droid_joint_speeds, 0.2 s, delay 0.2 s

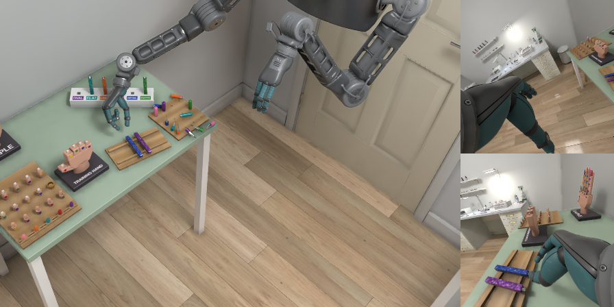R joints 14 28 13 51 79 -46 -19, 582 -479 822, 29 63 -72, 91 -41 0, 10, tips 15 29 124, 15 65 125, 7 44 74, -10 40 66. L joints 25 -9 -37 120 -16 -115 29, 460 -3 1138, 0 0 -100, -100 0 0, 96, tips 15 12 123, 21 -106 124, 4 -106 125, -13 -107 122. Torso joints 467. Base. Camera 1614 468 2301, -58 -29 -76, -51 85 7

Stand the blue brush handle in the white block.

[0.09, -0.11, -0.06, -0.11, -0.06, 0.11, -0.04, 0.90, 0.000, 0.000, 0.000, 0.000, 0.000, 0.000, 0.000, 0.000, 0.000, 0.000, 0.000, 0.000, 0.00, -0.01, -0.01, 0.00, 0.00, 0.00, 0.01, 0.00, 0.000, 0.000, 0.000, 0.000, 0.000, 0.000, 0.000, 0.000, 0.000, 0.000, 0.000, 0.000, 0.000, 0.000, 0.000, 0.00]
